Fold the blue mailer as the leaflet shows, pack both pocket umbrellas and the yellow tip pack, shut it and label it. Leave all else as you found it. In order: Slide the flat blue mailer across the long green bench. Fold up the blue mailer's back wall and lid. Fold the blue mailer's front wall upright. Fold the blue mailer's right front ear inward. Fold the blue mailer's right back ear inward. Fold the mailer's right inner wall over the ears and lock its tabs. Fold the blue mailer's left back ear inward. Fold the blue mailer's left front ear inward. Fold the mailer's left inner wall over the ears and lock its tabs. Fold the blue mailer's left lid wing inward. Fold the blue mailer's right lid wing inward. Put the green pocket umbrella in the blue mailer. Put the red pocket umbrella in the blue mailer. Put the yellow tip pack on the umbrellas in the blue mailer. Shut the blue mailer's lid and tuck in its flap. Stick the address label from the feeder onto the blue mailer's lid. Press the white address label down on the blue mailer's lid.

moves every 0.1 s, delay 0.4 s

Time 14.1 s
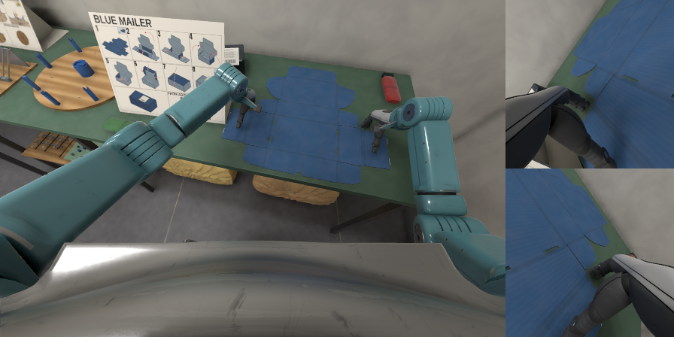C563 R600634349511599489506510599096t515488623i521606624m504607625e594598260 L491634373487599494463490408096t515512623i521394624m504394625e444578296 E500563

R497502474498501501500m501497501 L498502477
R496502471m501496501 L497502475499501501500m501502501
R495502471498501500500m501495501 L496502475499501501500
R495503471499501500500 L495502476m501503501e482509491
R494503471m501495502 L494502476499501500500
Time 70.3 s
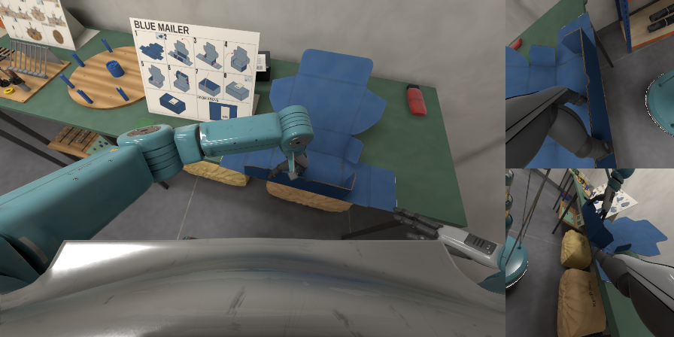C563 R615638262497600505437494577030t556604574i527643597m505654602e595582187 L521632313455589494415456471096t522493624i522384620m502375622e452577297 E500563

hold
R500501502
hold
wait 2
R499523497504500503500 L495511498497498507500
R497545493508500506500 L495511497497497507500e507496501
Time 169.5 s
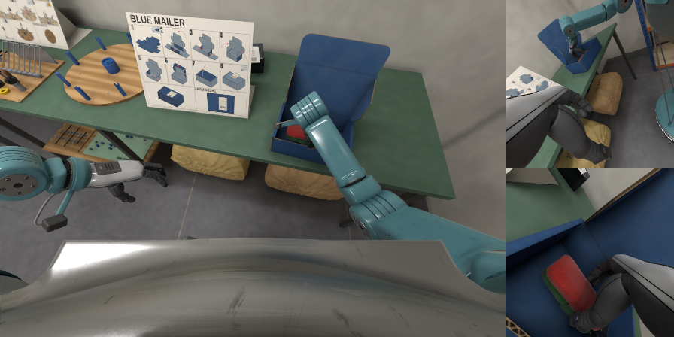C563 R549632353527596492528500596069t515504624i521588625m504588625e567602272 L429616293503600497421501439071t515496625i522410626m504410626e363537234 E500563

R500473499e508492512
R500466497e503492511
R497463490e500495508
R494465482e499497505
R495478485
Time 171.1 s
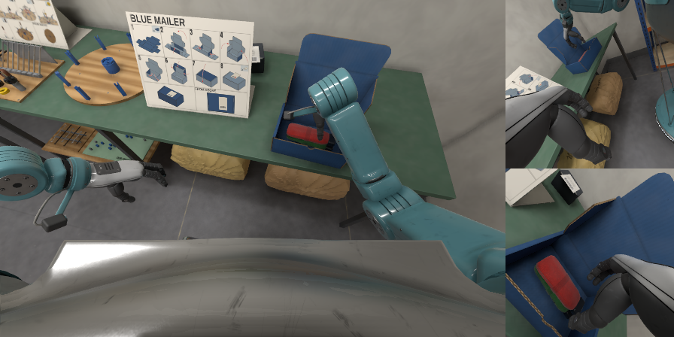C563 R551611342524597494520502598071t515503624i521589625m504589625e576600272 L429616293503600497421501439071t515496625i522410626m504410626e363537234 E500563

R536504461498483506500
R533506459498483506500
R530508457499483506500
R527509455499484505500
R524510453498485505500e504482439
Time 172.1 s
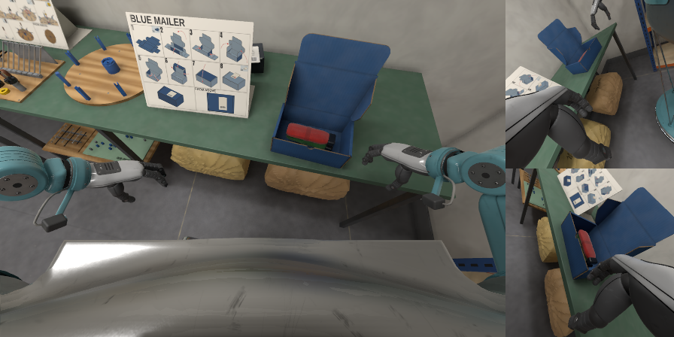C563 R584615302506600499458503591071t515503624i521589625m504589625e609590217 L429616293503600497421501439071t515496625i522410626m504410626e363537234 E500563

R497515453498488503500
R497510470499493502500
hold
hold
hold
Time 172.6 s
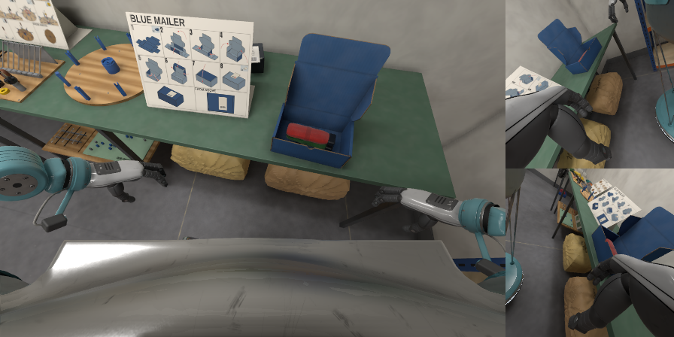C563 R589623276497600497436500577071t515503624i521589625m504589625e601581191 L429616293503600497421501439071t515496625i522410626m504410626e363537234 E500563

hold
B501501499
B503506496
B506513492
B509521488
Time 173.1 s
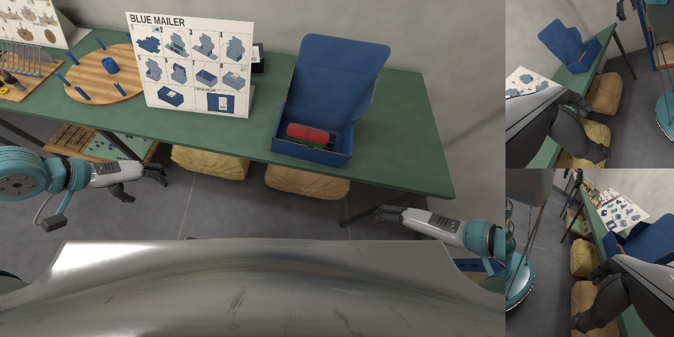C563 R588625268495600496431500573071t515503624i521589625m504589625e598578185 L429616293503600497421501439071t515496625i522410626m504410626e363537234 E500563

B512527484
B515534480
B518539477
B520544474
B522549471
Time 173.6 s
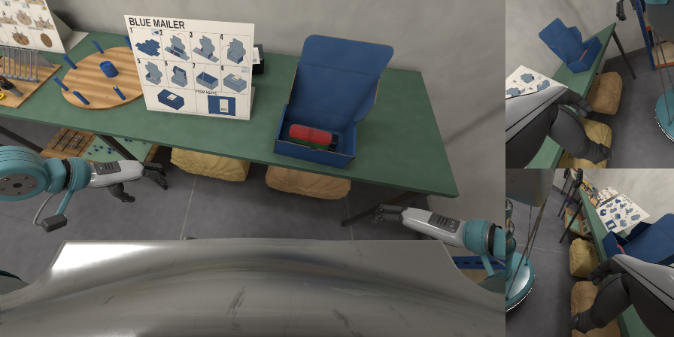C563 R588625268495600496431500573071t515503624i521589625m504589625e599578185 L429616293503600497421501439071t515496625i522410626m504410626e364537232 E500563

B525554468
B527557466
B528560464
B529562463
B530563462
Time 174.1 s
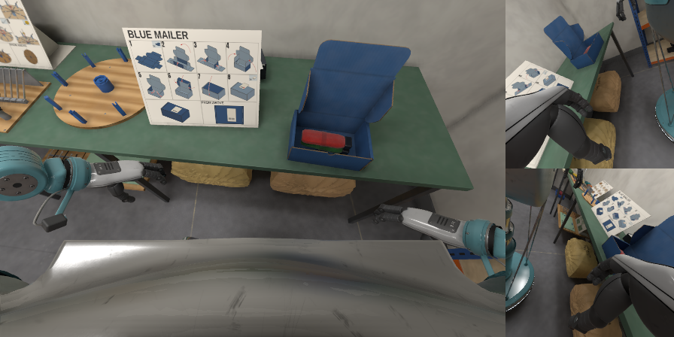C563 R588625269495600496431500573071t515503624i521589625m504589625e598579186 L429616293503600497421501439071t515496625i522410626m504410626e363537234 E500563

B530564461
B530564461
B530563462
B529561463
B528559465
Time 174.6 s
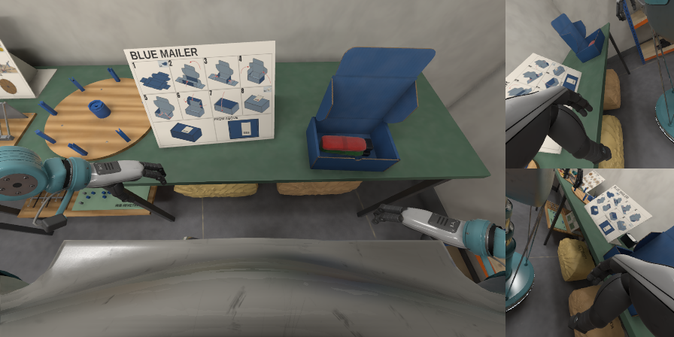C563 R588625268495600496431500573071t515503624i521589625m504589625e602578185 L429616293503600497421501439071t515496625i522410626m504410626e367537230 E500563

B526556467
B524553468
B522549471
B520544474
B518538477
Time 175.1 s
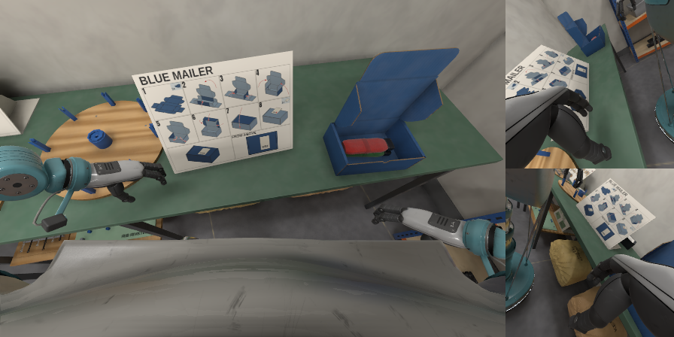C563 R588625268496600496431500573071t515503624i521589625m504589625e601578185 L429616293503600497421501439071t515496625i522410626m504410626e366537231 E500563

B515532480
B512526485
B508519489
B505512492
B502506496
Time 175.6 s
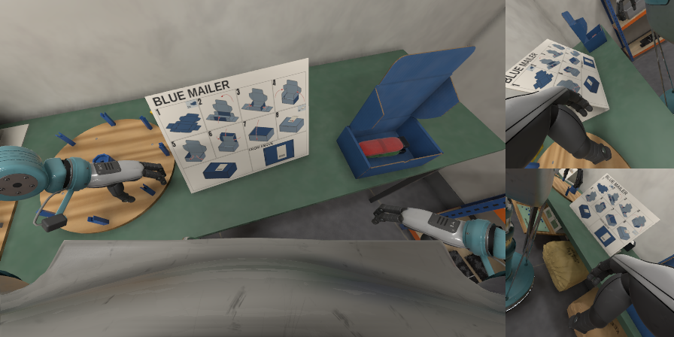C563 R588625268496600496431500573071t515503624i521589625m504589625e598578185 L429616293503600497421501439071t515496625i522410626m504410626e363537234 E500563

hold
hold
hold
hold
L492497520500498500500t500503500i499497500m500497500
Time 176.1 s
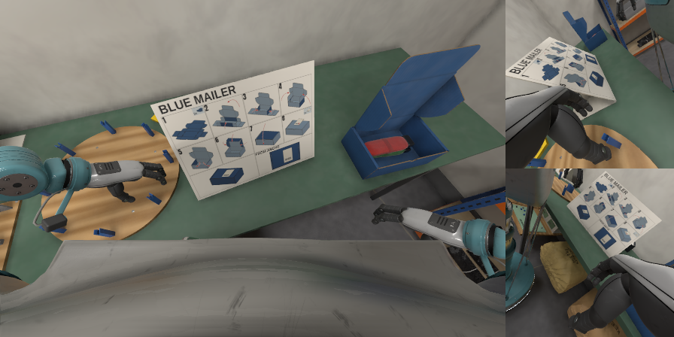C563 R588625268496600496431500573071t515503624i521589625m504589625e598578185 L429616293503600497421501439071t515496625i522410626m504410626e363537234 E500563

L484494540500496500500
L481494551500494500500
L481494551500494501500i500499500
L482494550501494501500
L483494550501493501500
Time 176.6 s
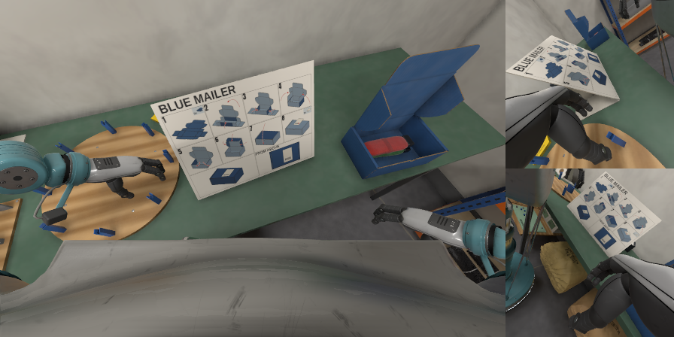C563 R588625268496600496431500573071t515503624i521589625m504589625e598579186 L426615298503600497422501437074t515498625i521409626m504409626e363538235 E500563

L484494551501493501500
L485495551501493501500
L486496551501492501500e511506533
L487498552501492501500
L489501553501491501500
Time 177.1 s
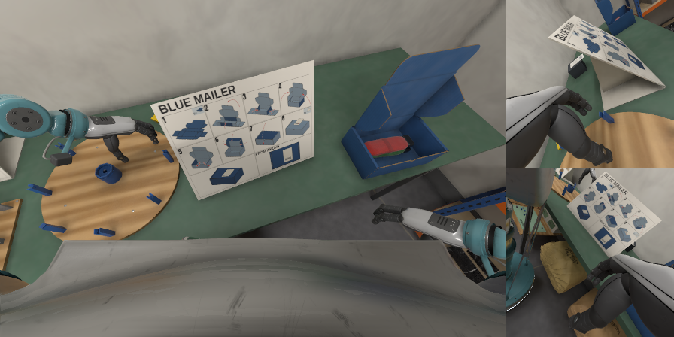C563 R588625268496600496431500573071t515503624i521589625m504589625e598578185 L417612324502600498429500429077t515499625i521407626m504407626e365542248 E500563

L492506552501491501500
L495512551501490502500
L498518550501490502500
L502526546502490501500
L505530539502491501500e533515532
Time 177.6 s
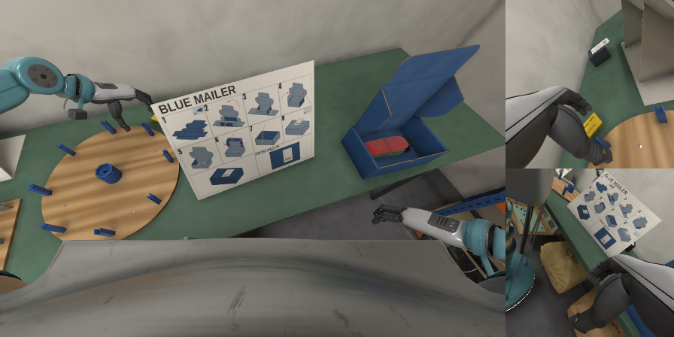C563 R588625268496600496431500573071t515503624i521589625m504589625e598578185 L410612352502600498440500420077t515499625i521407626m504407626e371547266 E500563

L504522523
L501508509501498502500
hold
hold
hold
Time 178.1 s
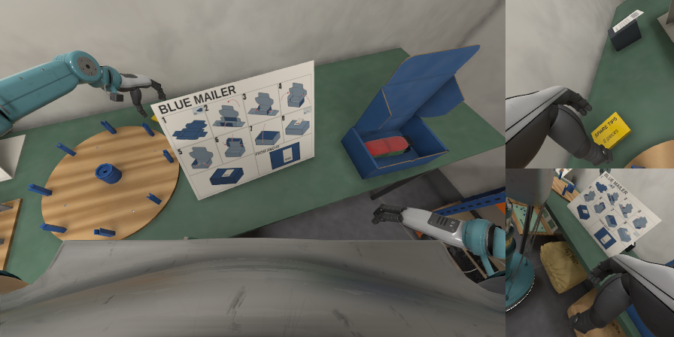C563 R588625268496600496431500573071t515503624i521589625m504589625e598579185 L411623375501600499454500411077t515499625i521407626m504407626e386555285 E500563

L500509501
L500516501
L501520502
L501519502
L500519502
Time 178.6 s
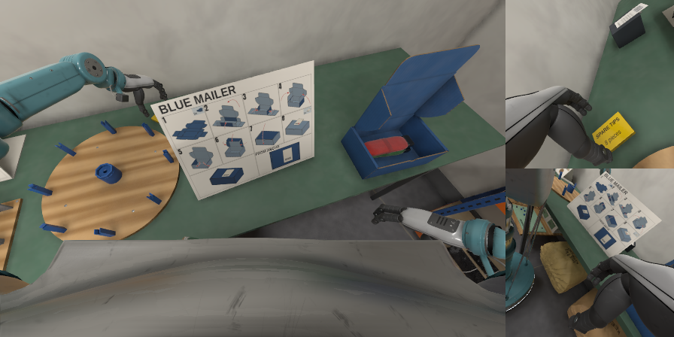C563 R588625268496600496431500573071t515503624i521589625m504589625e598579185 L410625376500600500455500411077t515499625i521407626m504407626e389556288 E500563

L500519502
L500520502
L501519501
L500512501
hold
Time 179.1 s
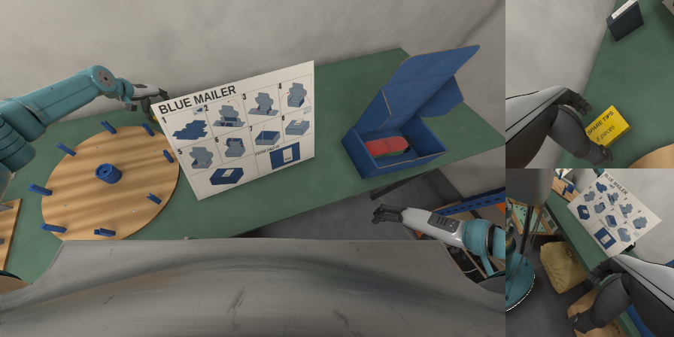C563 R588625268496600496431500573071t515503624i521589625m504589625e598579185 L410634377500600500455500411077t515499625i521407626m504407626e393561289 E500563

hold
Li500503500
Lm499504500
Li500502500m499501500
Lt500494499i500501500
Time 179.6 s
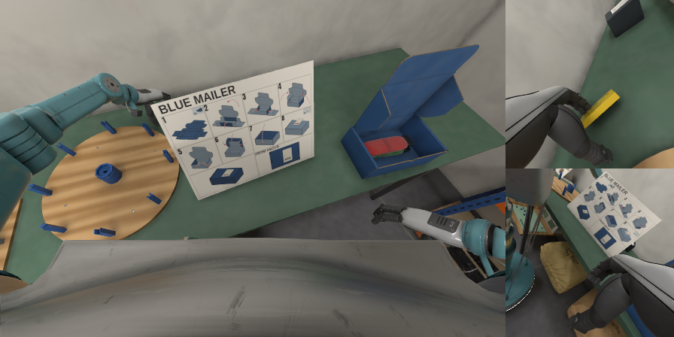C563 R588625268495600496431500573071t515503624i521589625m504589625e598579185 L411639378501600502455502411079t515499625i521405625m504405625e398565291 E500563

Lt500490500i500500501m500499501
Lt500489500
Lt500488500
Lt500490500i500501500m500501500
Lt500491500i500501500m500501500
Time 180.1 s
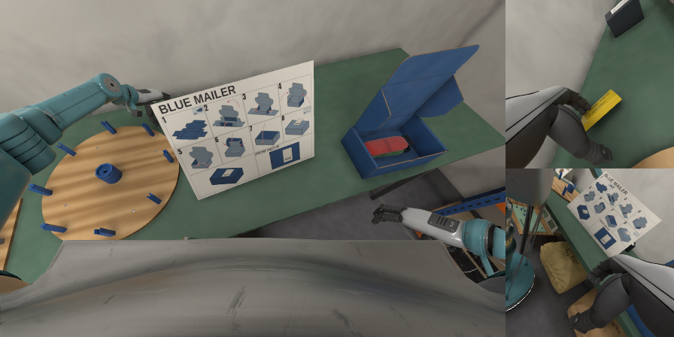C563 R588625269495600496431500573071t515503624i521589625m504589625e598579186 L411639378501600502455502411076t515496624i521405625m504405625e398565291 E500563

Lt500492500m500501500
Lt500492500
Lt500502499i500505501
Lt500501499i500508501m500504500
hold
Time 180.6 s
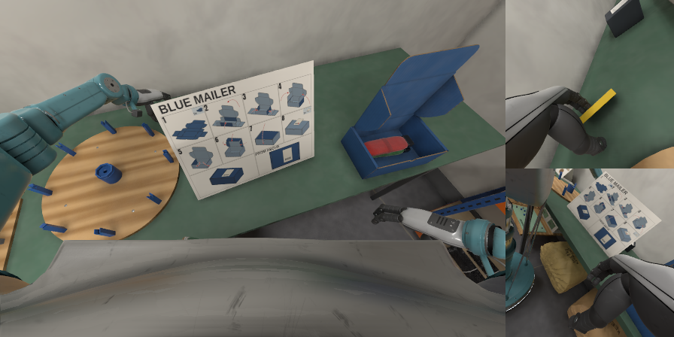C563 R588625268495600496431500573071t515503624i521589625m504589625e598579185 L411639378501600502455502411064t515481625i521402625m504402625e398565291 E500563

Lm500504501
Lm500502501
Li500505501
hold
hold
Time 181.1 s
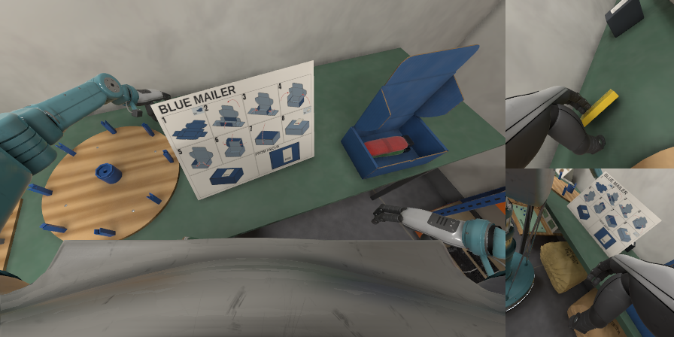C563 R588625268495600496431500573071t515503624i521589625m504589625e598579185 L411639378501600502455502411060t515478624i521404625m504404624e398565291 E500563

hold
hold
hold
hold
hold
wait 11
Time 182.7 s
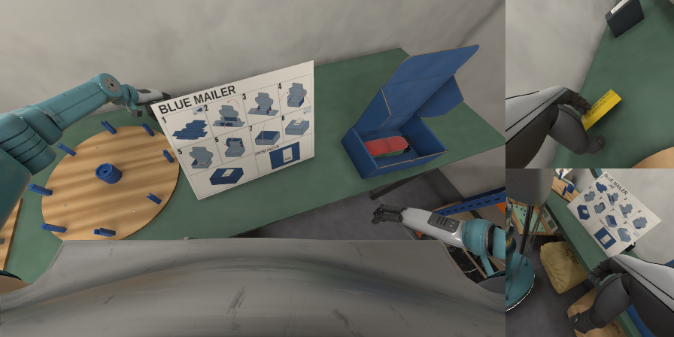C563 R588625269495600496431500573071t515503624i521589625m504589625e598579186 L411639378501600502455502411058t515478624i521405625m504404625e398565291 E500563

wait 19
L498505497
L498501497
L499494498
L499479499t500497500i500507501m500503501
L499465500499500500500t500496499m500503500
L500471499t500495499i500505500m500504500
L500488499t500504501i500498499m500501500
Lt500502501i500503499m500506500
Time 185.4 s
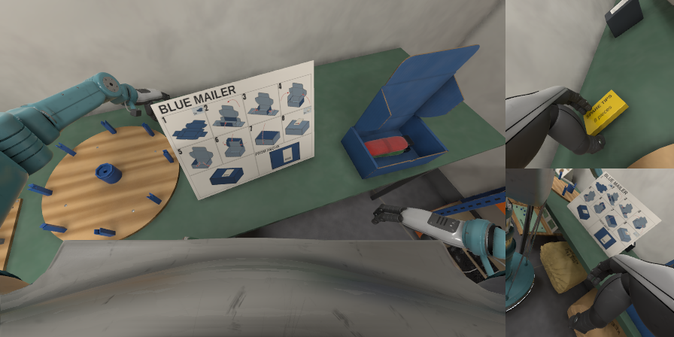C563 R588625268496600496431500573071t515503624i521589625m504589625e598579185 L411638377500600501455501411056t515478624i521408626m504405625e396564290 E500563

Li500508500m500511500
Li500512500m500512500
Lt500499500i500512500m500512500
Li500512500m500512500
Li500505500m500512500
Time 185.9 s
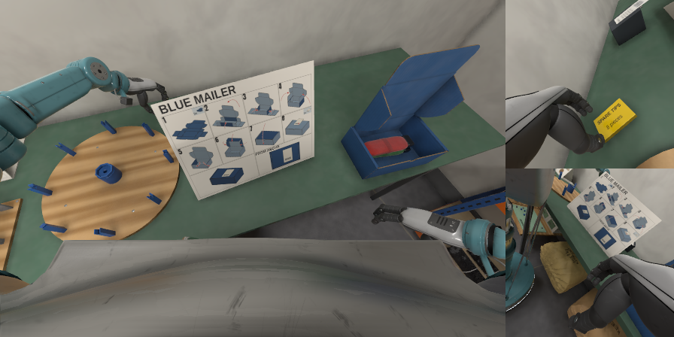C563 R588625268496600496431500573071t515503624i521589625m504589625e598579185 L410628377500600500455500411050t515477624i521414625m504411626e392559289 E500563

Lt500499501i500505500m500506500
Lt500498501i500503500m500504500
Lt499500500i500501500m500501500
L501500500t500496499i500504499m500503499
L502501500t500502500i500498500m500497500e500497502
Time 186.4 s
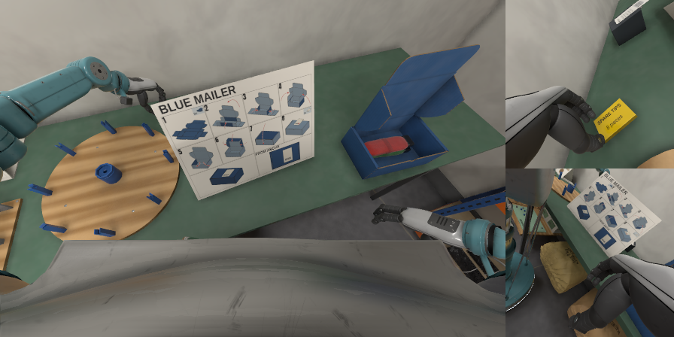C563 R588625268496600496431500573071t515503624i521589625m504589625e598579185 L410628377500600500455500411031t515477624i521430626m504430626e392559289 E500563

L504502501500500501500t500515501i500485501m500484501
L505503501t500526500i500473500m500478501
L506504500501500501500t500524500i500475500m500478500
L505505500t500515499m500485499
L504504501
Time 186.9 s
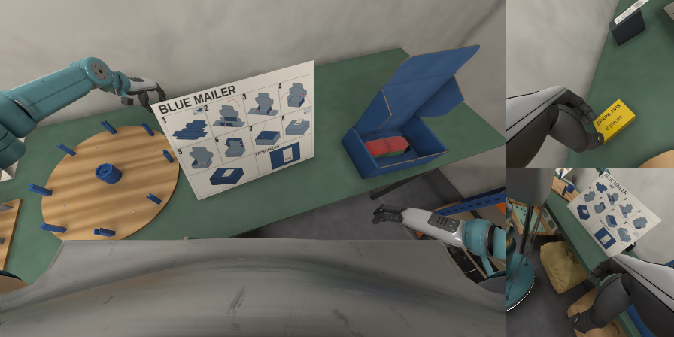C563 R588625268496600496431500573071t515503624i521589625m504589625e598578185 L411628377500600500455500411035t515478625i521429626m504428626e392558289 E500563

L505504501500501501500
L505504501
L505504501501500501500m500499500
L505503501
L506503500501500501500
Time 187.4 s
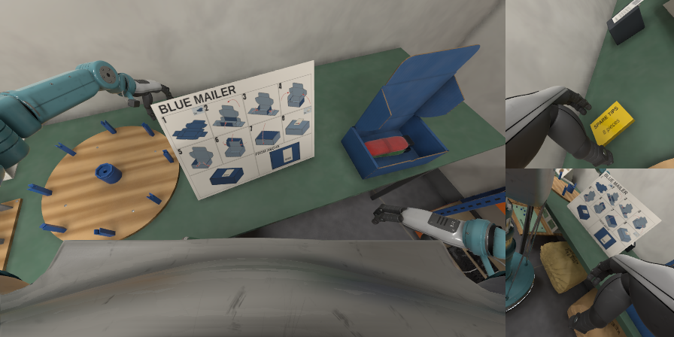C563 R588625268496600496431500573071t515503624i521589625m504589625e598578185 L414630378498600501454500411082t515502624i521404626m504405625e393559290 E500563

L506504500
L505504501500500501500
L505504501500500501500
L503508501
L501513500
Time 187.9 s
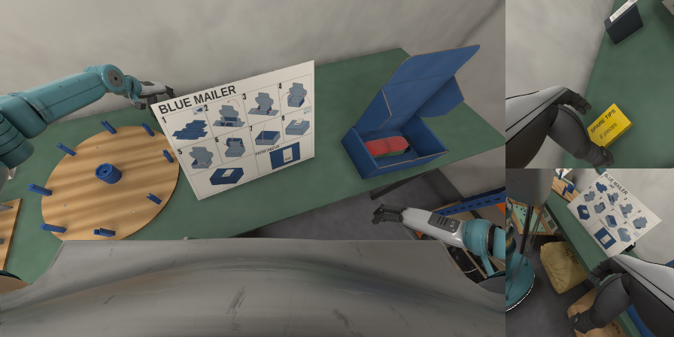C563 R588625268496600496431500573071t515503624i521589625m504589625e598578185 L417632378496600502454500411083t515502624i521404626m504404625e394559290 E500563

L500516500
L500516500
L500511500
L500505500
hold
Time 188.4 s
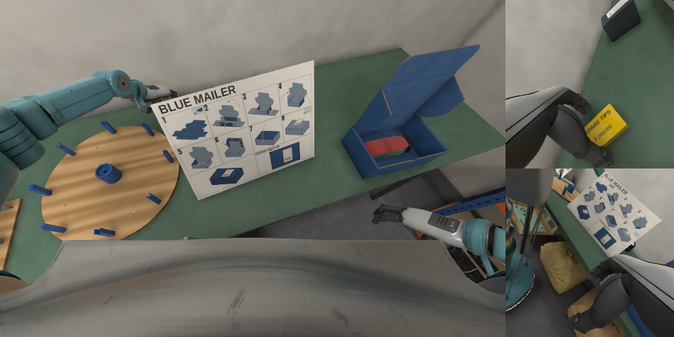C563 R588625268496600496431500573071t515503624i521589625m504589625e598578185 L418636378496600502454500411083t515502624i521404626m504404625e396561291 E500563

hold
L500500500t500498500m500501500
Lt500493500i500506500m500507500
Lt500488500i500510500m500512500
Lt500488500i500510500m500512500
Lt500489500i500510500m500512500
Lt500489500i500510500m500512500
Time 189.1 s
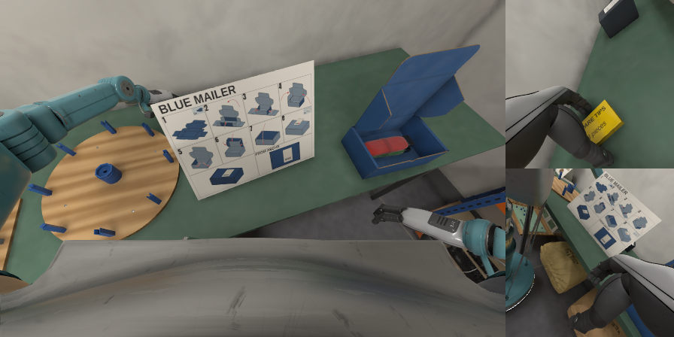C563 R588625268496600496431500573071t515503624i521589625m504589625e598578185 L418640378496600502454500411083t515502624i521404626m504404625e399564292 E500563

Lt500490500i500510500m500512500
Lt500503500i500511500m500499500
Lt500496500i500501500m500501499
Lt500488499i500503499m500503499
Lt501479497i500506498m500506498
